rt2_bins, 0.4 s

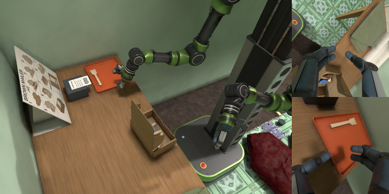R 588 -391 73, 29 -63 -72, -34 -77 54, 44, tips 0 -31 129, 12 30 131, -12 30 131. L 386 256 177, 32 27 -91, 69 58 42, 23, tips 0 21 146, 12 -20 147, -12 -20 147. Base. Camera 915 513 1019, -34 -56 -76, -88 46 5

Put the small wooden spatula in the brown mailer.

0 150 93 125 180 126 42 166 128 128 128 128 128 128 128 128 128 128 128 128 128 128 128 208 128 128 128 128 128 128 128 128 128 128 128 128
